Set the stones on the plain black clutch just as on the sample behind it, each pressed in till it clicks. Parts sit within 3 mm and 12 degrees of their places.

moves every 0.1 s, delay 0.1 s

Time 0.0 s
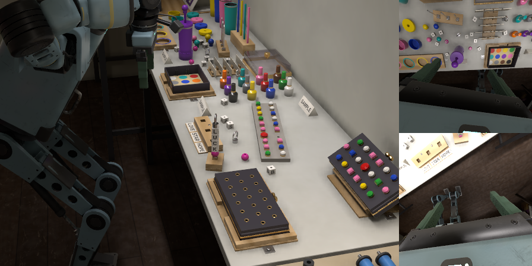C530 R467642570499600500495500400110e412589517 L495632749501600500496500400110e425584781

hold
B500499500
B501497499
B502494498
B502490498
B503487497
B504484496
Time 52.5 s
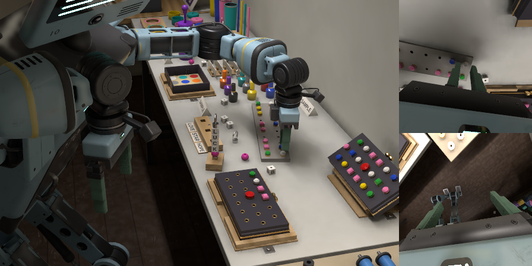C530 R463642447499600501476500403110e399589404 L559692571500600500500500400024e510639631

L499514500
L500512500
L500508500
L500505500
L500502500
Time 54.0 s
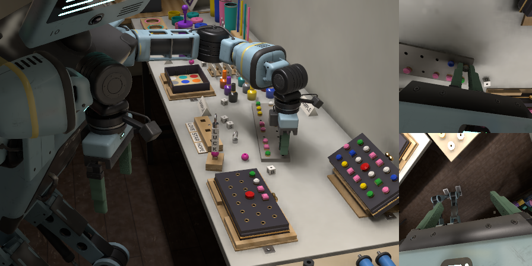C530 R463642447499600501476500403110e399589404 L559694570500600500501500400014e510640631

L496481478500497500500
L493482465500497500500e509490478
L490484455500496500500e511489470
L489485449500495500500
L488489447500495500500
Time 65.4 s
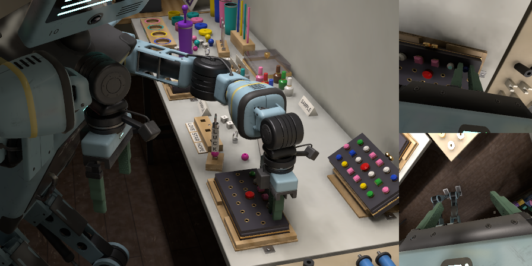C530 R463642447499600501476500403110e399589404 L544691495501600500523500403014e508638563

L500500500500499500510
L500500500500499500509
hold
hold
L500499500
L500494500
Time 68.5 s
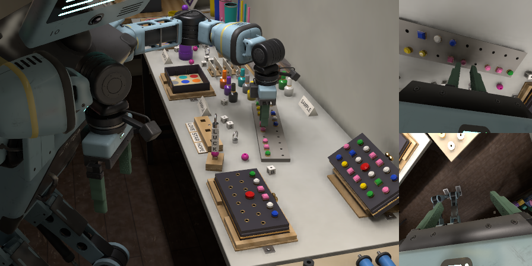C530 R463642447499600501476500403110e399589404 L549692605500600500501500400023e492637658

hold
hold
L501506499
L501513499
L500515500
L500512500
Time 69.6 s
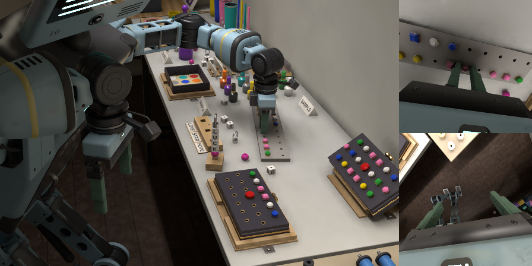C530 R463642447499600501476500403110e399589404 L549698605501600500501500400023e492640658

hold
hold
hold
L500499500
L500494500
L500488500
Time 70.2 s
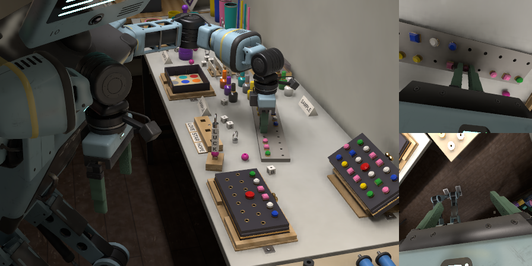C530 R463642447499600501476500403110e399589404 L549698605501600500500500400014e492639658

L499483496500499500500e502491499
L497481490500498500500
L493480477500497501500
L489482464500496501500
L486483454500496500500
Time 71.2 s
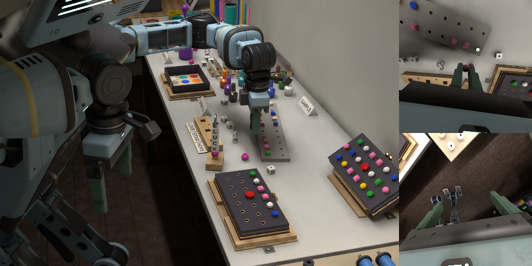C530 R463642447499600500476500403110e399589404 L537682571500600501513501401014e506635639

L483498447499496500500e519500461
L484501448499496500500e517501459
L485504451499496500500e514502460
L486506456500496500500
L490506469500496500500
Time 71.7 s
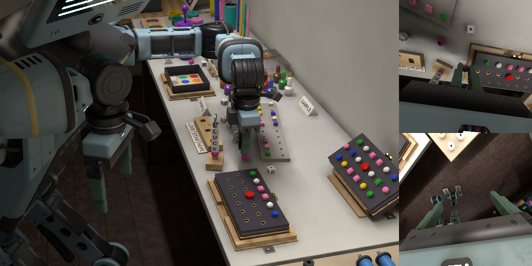C530 R463641446499600500476500403110e399589405 L528683544500600500520500402014e514636617

L494504481
L498502492499499500500
hold
L500500500
hold
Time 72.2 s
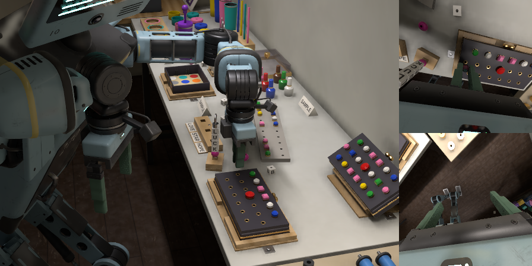C530 R463642447499600501476500403110e399589404 L526684537500600500523500403014e515637613

L500502500
L500507500
L501513500
L501513500
L500511500
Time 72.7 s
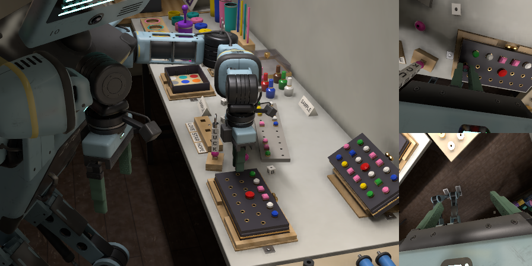C530 R463642447499600501476500403110e399589404 L526688537500600500523500403014e515639613

L500509500
L500510501
L500511501
L500513500
L500514501
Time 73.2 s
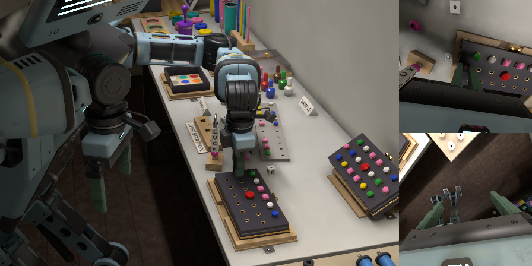C530 R463641447500600500476500403110e399589404 L526691537501600499523499403014e515641613

hold
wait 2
L500506501
L500501501
hold
L500500500500500500510
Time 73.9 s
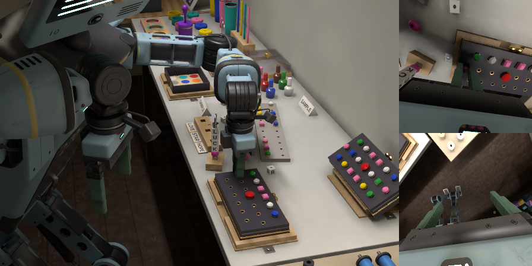C530 R463642446499600501476500403110e399589404 L526691537500600500523500403014e515641613

L500500500500500500509
hold
L500500500
L500499500
L500494500
L500488501
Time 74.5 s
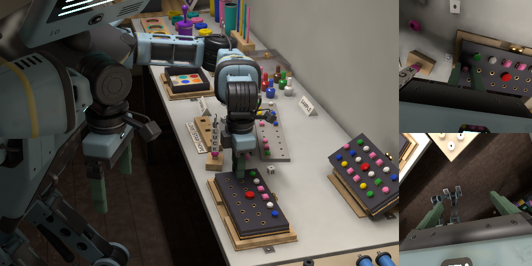C530 R463641447499600501476500403110e399589404 L526691537500600500523500403023e515640613

L502485507e500489506
L505486515500501500500
L510488529500503500500
L514490542500503500500
L516493550500503500500
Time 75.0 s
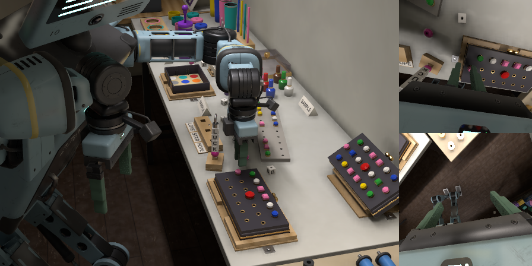C530 R463642446499600501476500403110e399589404 L529684546500600500520500402023e513636624

L517495552501504500500e484496540
L518497553501504500500e482494539
L518498554500503500500
L518499554500503500500
L518500554500503500500
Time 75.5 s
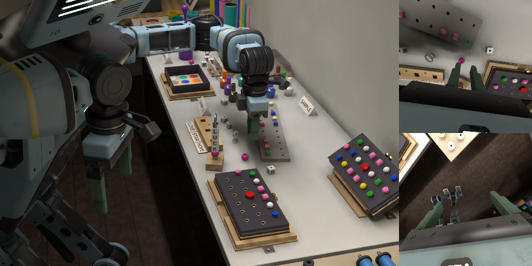C530 R463642446499600501476500403110e399589404 L539682574501600500514500401023e503635645

L517502553501503500500
L517504553501503500500e481497523
L518505553500503500500
L518506553500504500500
L517509553501504500500
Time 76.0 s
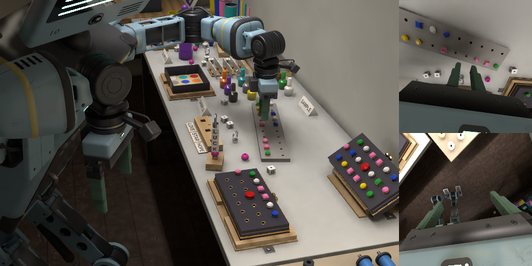C530 R463641447499600501476500403110e399589404 L549683602500600500508500400023e493635657

L517511552501503500500
L516513548500503500500
L514514542500503500500
L510513530500503500500e497499503
L506509518
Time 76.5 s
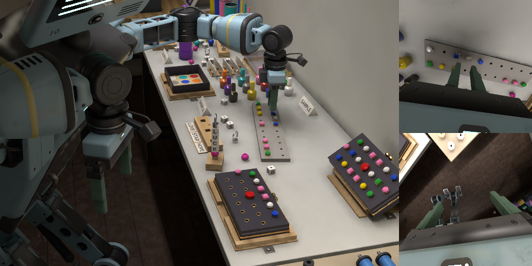C530 R463642447499600501476500403110e399589404 L558690627500600500502500400023e488636662

L503504508501501499500
hold
hold
hold
L500507499
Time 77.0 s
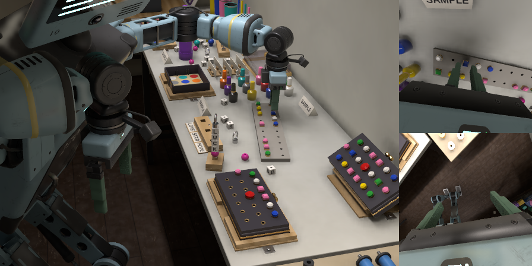C530 R463641447499600501476500403110e399589404 L559692631501600500501500400023e488636662

L500513499
L500514499
L500512500
L500508500
L500505500
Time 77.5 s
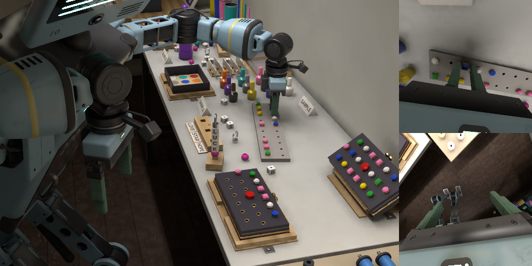C530 R463642447499600501476500403110e399589404 L559698630500600501501501400023e488638661

hold
L500501500
L500500500499500500477
hold
L500500500500500500500
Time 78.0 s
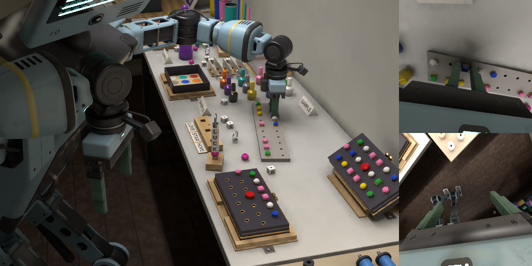C530 R463642447499600501476500403110e399589404 L559698630500600500501500400014e488638662

L500500500
L500499500
L500494500
L500488499
L499484496
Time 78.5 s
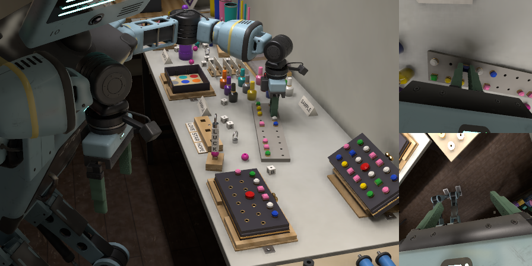C530 R463642447499600501476500403110e399589404 L559697630501600500501500400014e488637662

L497483490500499500500
L493483476500497500500
L490484463500497501500
L488487454500497501500
L486489450500497500500e512496489
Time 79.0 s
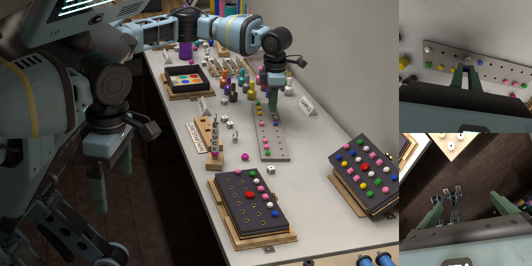C530 R463642447499600501476500403110e399589404 L555688618500600500504500400014e491636659

L485490448500497500500e514497486
L485491448500497500500e516499483
L485494448499497500500e519499479
L485495448499497500500e519499478
L485495448500497500500e521499473
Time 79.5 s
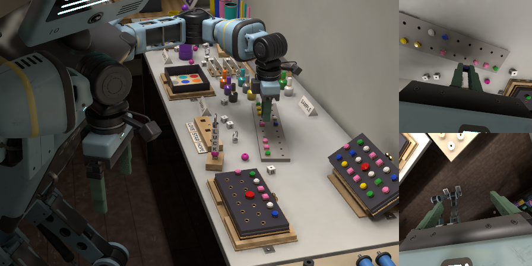C530 R463642447499600501476500403110e399589404 L547683591501600500510500400014e500635650

L485495448500497500500e520500472
L485497447500497500500e520499469
L485499447499497501500
L486499447499497500500
L486500447500497500500
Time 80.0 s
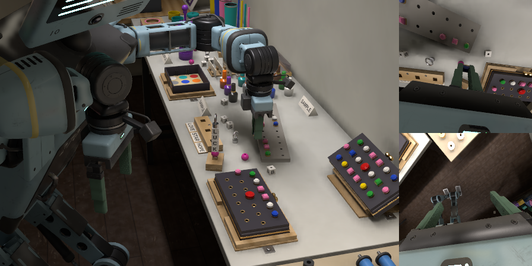C530 R463642447499600500476500403110e399589405 L538682563500600500516500401014e510635632

L485502447500497500500
L485503448500497500500e513500457
L486504452499497500500
L488505458499497500500
L491505470
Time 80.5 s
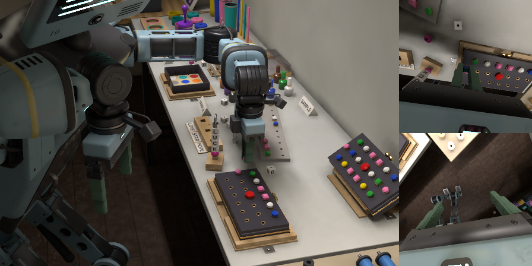C530 R463642446499600500476500403110e399589405 L530683536500600500521500402014e516636609

L495503481500498500500
L498502491
hold
hold
hold
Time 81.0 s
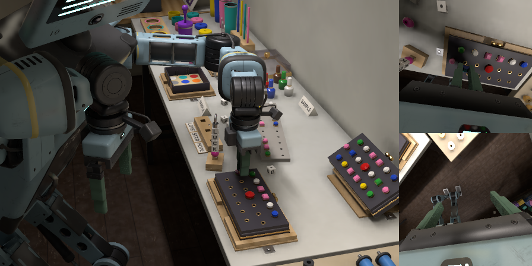C530 R463642447499600501476500403110e399589405 L528684528500600500524500403014e516637604

L499506500
L499512500
L499513501
L500510501
L500509500
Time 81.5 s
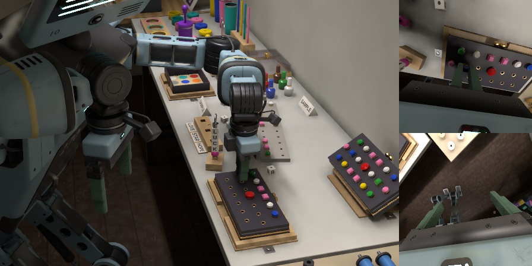C530 R463642447499600501476500403110e399589404 L527689529500600500524500403014e516639605

L500510500
L500511500
L500512500
L500513500
hold
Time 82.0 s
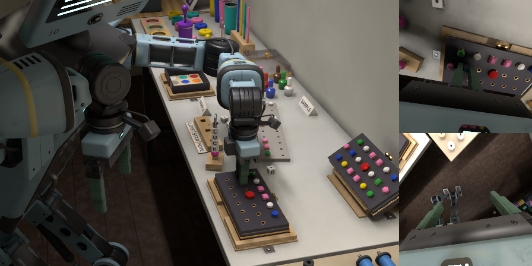C530 R463641447500600500476500403110e399589404 L528691529501600500524500403014e516641605

hold
L499506500e500499500
L499501500
L499500500
L500500500500500500510
hold
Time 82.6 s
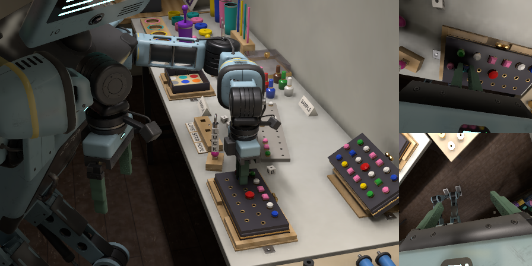C530 R463642446499600501476500403110e399589404 L528691528500600500524500403023e516640605

L500500500
hold
L500499500
L500494500
L500488501
L502485507500501500500
L504486516500502500500
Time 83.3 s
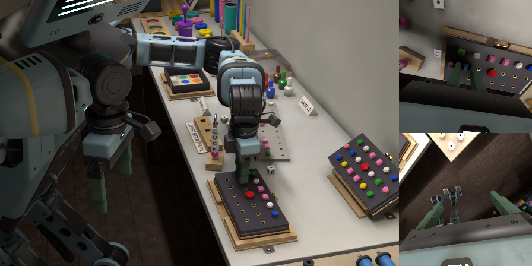C530 R463642446499600501476500403110e399589404 L528688529500600500523500403024e516638606

L508489530500502500500
L510491542500502500500
L512493550500503500500e490494544
L513495553500503500500e487494545
L513496554500503500500e484496544
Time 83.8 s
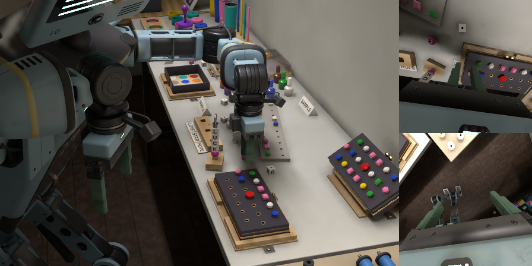C530 R463642447499600501476500403110e399589404 L533683549501600500519500402024e512635626

L513497554500503500500e481498543
L513498555501503501500e480498539
L513499555501503501500e479498536
L514500554500502500500e477498535
L513501554500502500500
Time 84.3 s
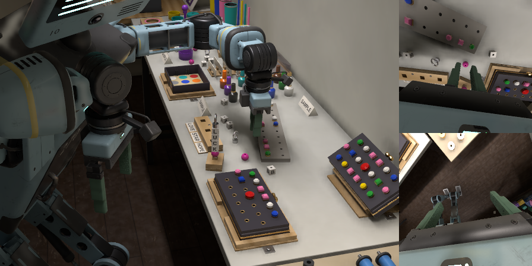C530 R463642447499600501476500403110e399589404 L541681578500600500514500401024e502634647

L513502554501503500500
L513503554501503500500
L513503554500503500500
L513504555500502500500
L513505554500502500500e481497517
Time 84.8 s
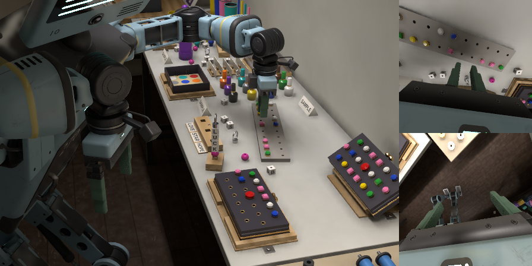C530 R463642447499600501476500403110e399589404 L548683607500600500509500400024e490635660

L513507554501503500500
L514509553501503500500
L513511552500503500500
L512512549500503499500
L510513543501503499500
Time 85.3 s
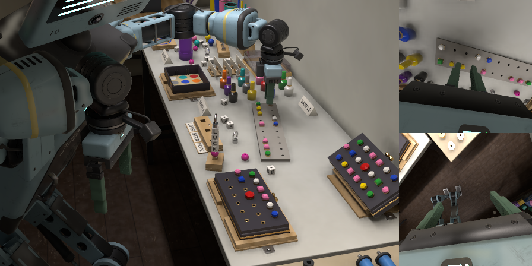C530 R463642447499600501476500403110e399589404 L556687636500600499504499400024e484635665

L507511530
L505508519500501500500
L503504509500501500500
hold
hold
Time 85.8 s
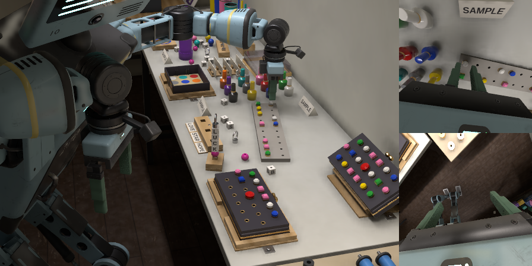C530 R463642447499600501476500403110e399589404 L559692648500600500500500400024e484636665

L499507499
L500513500
L500514500
L500511500
L500509500
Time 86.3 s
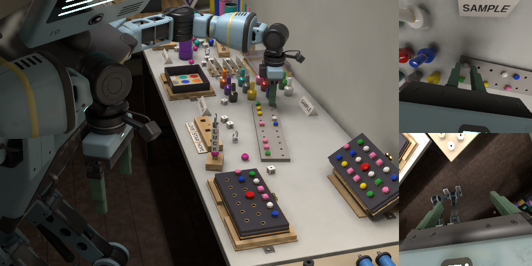C530 R463642447499600501476500403110e399589404 L559696648500600500501500400024e484638665

L500505500
L500502499
hold
hold
L500500500500500500477
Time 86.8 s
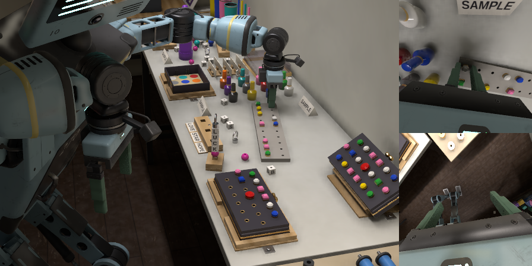C530 R463642447499600501476500403110e399589404 L559698647500600500500500400024e484638665

hold
hold
hold
L500499500
L500494500e499493501
L500488499e499493501
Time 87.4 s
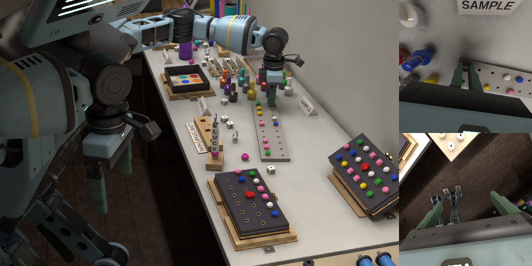C530 R463642447499600501476500403110e399589404 L559698647500600500500500400014e484637665

L499484496500499500500
L498484490
L495485476500498500500
L493486462500498500500
L490488453500498500500
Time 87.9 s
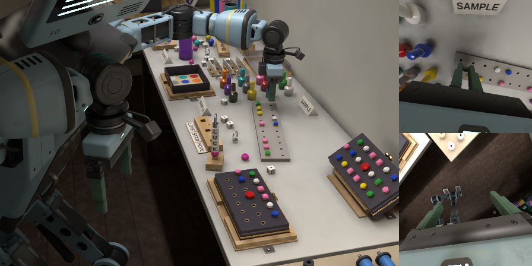C530 R463642447499600500476500403110e399589404 L557690640501600500503500400014e484635665

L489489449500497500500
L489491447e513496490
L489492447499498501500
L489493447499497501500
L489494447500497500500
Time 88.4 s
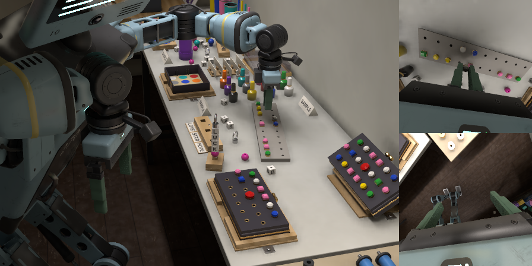C530 R463642447499600500476500403110e399589405 L551685613500600500507500400014e491634659

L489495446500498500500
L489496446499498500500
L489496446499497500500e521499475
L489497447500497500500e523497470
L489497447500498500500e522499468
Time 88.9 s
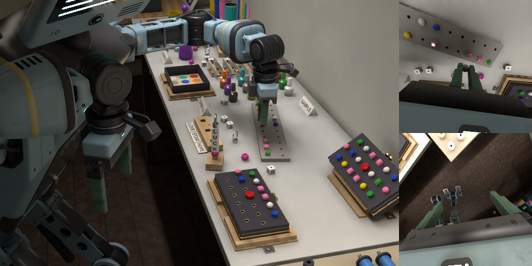C530 R463641447499600500476500403110e399589405 L544682584501600500512500401014e502634646

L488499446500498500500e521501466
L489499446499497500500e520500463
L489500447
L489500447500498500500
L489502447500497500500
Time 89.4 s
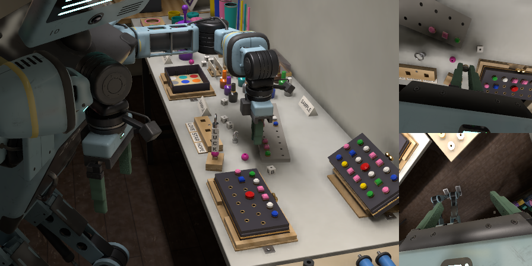C530 R463642447499600500476500403110e399589404 L538682555500600500516500401014e512635625

L489502446500497500500
L489503447499498500500e510498454
L490504451499498500500e506500459
L491504458500497500500e503502463
L493504469e501502471
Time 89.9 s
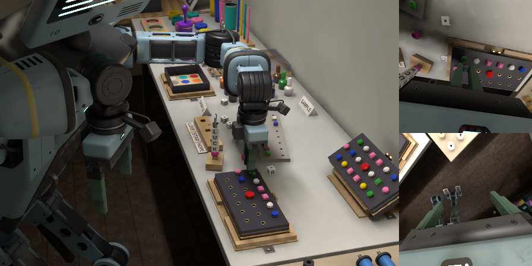C530 R463641446499600500476500403110e399589404 L531683528500600500521500402014e516636601

L496504480500498499500e500502483
L499501491499499499500e500500493
L500500498
hold
hold
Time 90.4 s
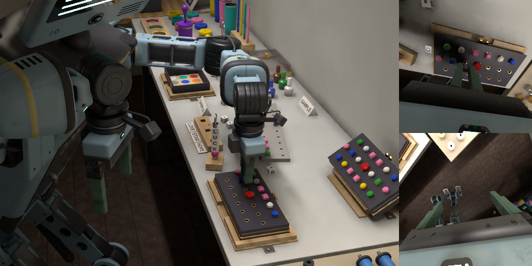C530 R463641447499600500476500403110e399589404 L530684520501600500524500403014e516636596

L499507500
L499512500
L499513500
L500511500
L500510500
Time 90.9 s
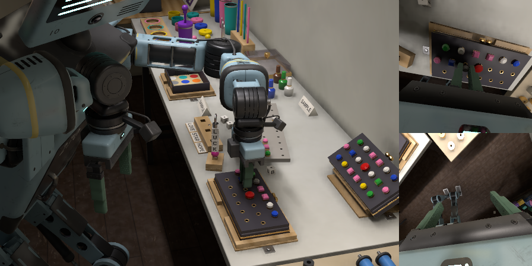C530 R463642447499600501476500403110e399589404 L529689520501600500523500403014e516639596

L500510500
L500511500
L500513500
hold
L499513500
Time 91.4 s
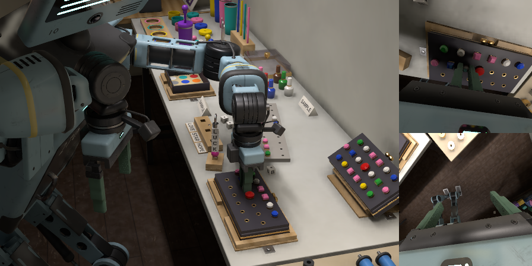C530 R463641447500600500476500403110e399589404 L529691520501600500523499403014e516640597

hold
hold
L500506500
L500501500
L499500500
L499500500500500501510
